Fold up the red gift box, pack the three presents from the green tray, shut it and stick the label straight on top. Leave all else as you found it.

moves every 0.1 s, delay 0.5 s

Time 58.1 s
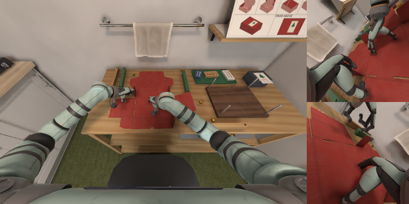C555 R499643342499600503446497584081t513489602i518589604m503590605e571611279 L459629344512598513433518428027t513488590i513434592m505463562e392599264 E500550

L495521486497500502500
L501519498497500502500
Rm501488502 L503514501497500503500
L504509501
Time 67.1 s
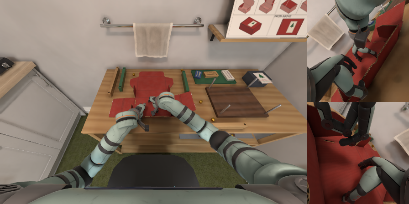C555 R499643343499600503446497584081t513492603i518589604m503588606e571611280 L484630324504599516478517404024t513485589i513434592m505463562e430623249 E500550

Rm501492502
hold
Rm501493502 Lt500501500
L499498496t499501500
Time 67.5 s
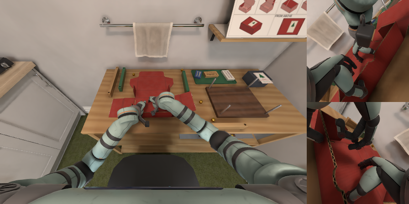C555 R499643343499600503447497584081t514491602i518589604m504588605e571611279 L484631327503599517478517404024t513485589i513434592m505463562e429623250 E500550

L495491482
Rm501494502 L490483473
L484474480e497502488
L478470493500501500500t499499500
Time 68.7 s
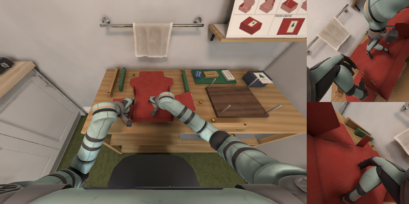C555 R499643343499600503446497584081t514492603i518589604m504588605e571611279 L468616323505599516472517405026t512487590i513434592m505463562e424622248 E500550

L467528523499512501500e489492504
L468530523499511501500e492493509
Rm501498501 L468530523499511501500e495493513
L473529519499510502500
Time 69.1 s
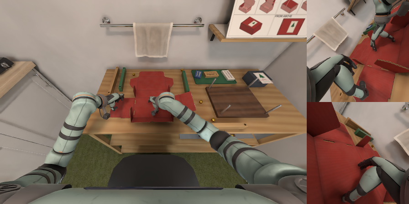C555 R499642343499600503446497584081t513492603i518589604m503588606e571611279 L450621332508599514453517414026t513487590i513434592m505463562e406615249 E500550

Rt503502500 L485526511498505503500
Rm501499501 L497522503497501503500
L503516500498500503500
L504510500499500503500
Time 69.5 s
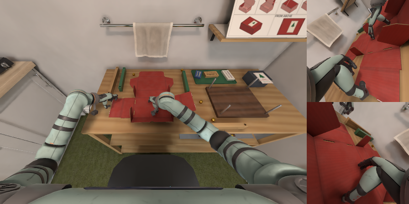C555 R499642342499600503446497584081t513492603i518589604m503588605e571611279 L434633342510599511438515423026t513487590i513434592m505463562e399611251 E500550

Rm501500501 L504506501
L504503501
L506503501
L507503501
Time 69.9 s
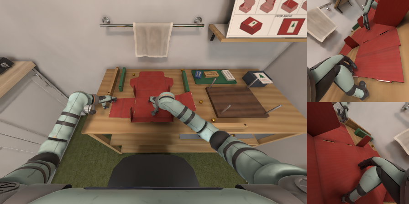C555 R499643342499600503447497584081t513492602i518589604m503588605e571611279 L429644345508599507432511427026t513487590i513434592m505463562e400609255 E500550

L507502500500500499500
L506500500501500498500t501501501
Rm501500502 L504498500502500497500t502501501
L503495501503500496500
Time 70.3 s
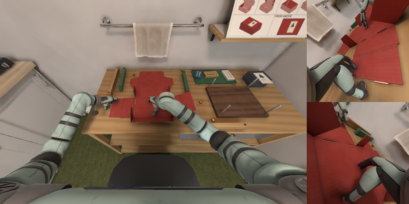C555 R499643343499600503447497584081t513492602i518589604m503589605e571611279 L430646346505600507432509427026t512487590i513434592m505463562e401610256 E500550

Rm501501501 L503492500503500497500t504500500
L501493500
L496498500499500500500t505499499
Rm501502501 L493502501497500502500
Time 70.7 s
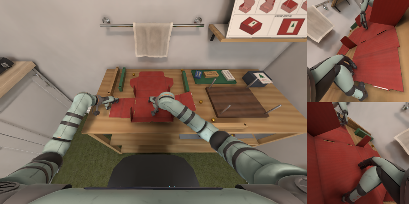C555 R499643343499600503447497584081t513492602i518589604m503589605e571611279 L432646346507599508432510427027t511488591i513434592m505463562e402611256 E500550

L496506501497499503500
L500508501497499503500t499500500
L505505501t498500500
L507502501
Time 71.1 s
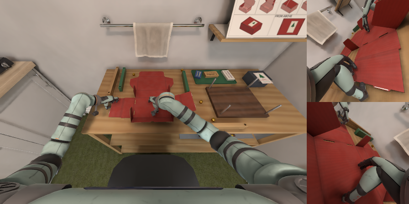C555 R499643342499600503447497584081t513492602i518589604m503589605e572611279 L432644345510599511432514428028t512489591i513434592m505463562e401611255 E500550

Rm501502500 L507501501502500498500t499500500
L506499501503500496500
L504498501504500495500e506506494
L504496501504500496500t503498500
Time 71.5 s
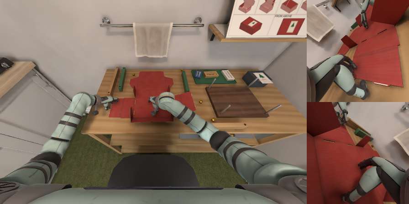C555 R499643343499600503447497584081t513492602i518589604m504589606e571611279 L431646346506600507432509427027t515488590i513434592m505463562e401610256 E500550

L504494501503500498500
Rm501503500 L504491502t504497499
L505486502
L507481501t505496498
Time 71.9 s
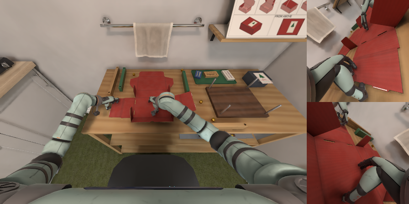C555 R500643343499600503447497585081t513492602i518589604m503589605e572611279 L433645346509599509432513427028t511489591i513434592m505463562e402611256 E500550

L510476501t505495498
Rt504502501m502504501 L512472502t506495498
L515470502
L518470502
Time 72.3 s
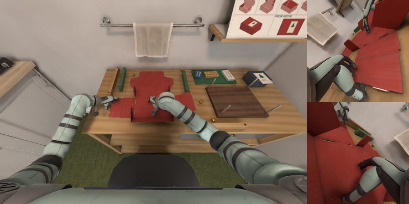C555 R500643343499600503447497585081t513492602i518589604m503589605e572611279 L433643345511599513433517428029t510490592i513434592m505463562e402612254 E500550

L520471502t501500500e501496512
L522473501t498502501e504497514
L524475501
Rm501505500 L525478501t498502501
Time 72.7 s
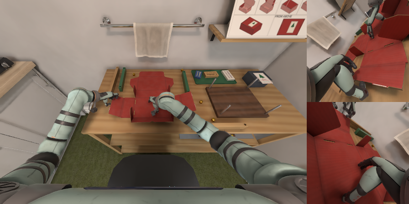C555 R500643343499600503447497585081t513492602i518589604m503589605e572611279 L436632346511599513433517428026t513487590i513434592m505463562e400609256 E500550

L526483501
Rm500505500 L522488501t499501500
L512494501
hold
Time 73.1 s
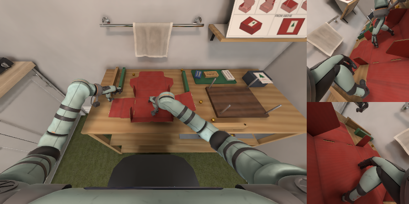C555 R499642342499600503447497585081t514492603i518589604m504589606e571611279 L445620346511599513433517428025t515486590i513434592m505463562e399607261 E500550

hold
hold
Rm500506500
hold
